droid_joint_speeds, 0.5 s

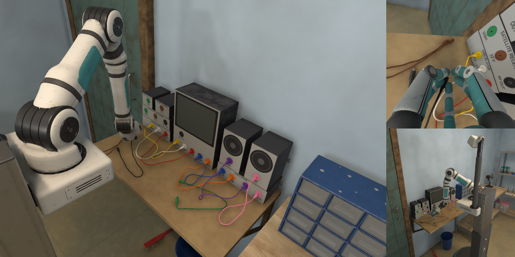R joints -28 50 126 -22 -43 110, 500 307 99, 48 54 -69, 56 -79 -23, 22, tips 0 -16 147, 15 -5 147, 10 13 147, -18 17 150, -25 -3 150. Torso joints 894. Base. Camera -96 -623 853, 63 55 -55, 69 -72 7

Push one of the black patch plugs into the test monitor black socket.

[0.08, -0.16, 0.29, 0.64, -0.12, -0.03, 0.99, 0.000, 0.000, 0.000, 0.000, 0.000, 0.000, 0.000, 0.000, 0.000, 0.018, -0.007, -0.006, 0.016, -0.005, -0.006, 0.000, 0.000, 0.000, 0.000]
